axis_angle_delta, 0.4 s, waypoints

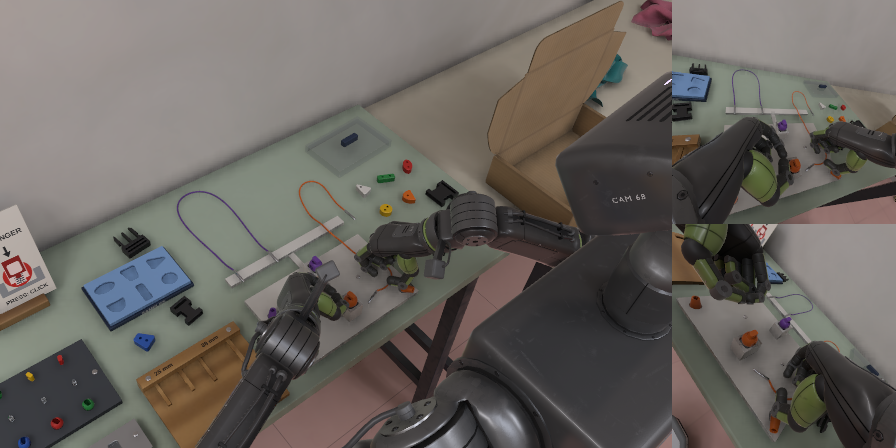R 386 -83 17, 1 7 -100, 91 41 4, 7, tips 18 30 107, 18 62 108, 7 43 74, -10 41 66, -21 39 60. L 374 30 74, -10 -79 -61, -99 0 16, 0, tips 18 -39 105, 20 -53 107, 7 -45 62, -10 -43 56, -22 -42 51. Base. Camera -50 461 901, 48 -47 -74, -63 -77 8

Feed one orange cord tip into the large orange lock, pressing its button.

right position: -0.3 0.6 0.5; rotation: 0.78 0.30 -0.55 4.1; gripper: 0.6; thumb: 0.0 0.1 0.0; index: 0.0 0.0 0.1; middle: 0.0 0.0 0.0; ring: 0.0 0.0 0.0; little: 0.0 0.0 0.0
left position: 0.0 0.0 0.0; thumb: 0.3 -1.9 -1.3; index: 0.3 1.8 -1.3; middle: -0.1 0.1 0.2; ring: 0.0 0.1 0.1; little: 0.1 0.1 0.1
base: 0.0 0.0 0.0
